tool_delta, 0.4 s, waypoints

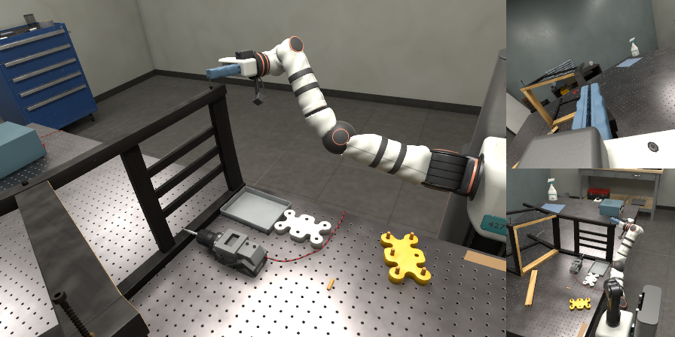R -124 264 812, -80 -11 -59, -60 15 79, 3. Camera 627, -5 56 82, 100 10 0

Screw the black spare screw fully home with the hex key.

R497500500495494500497
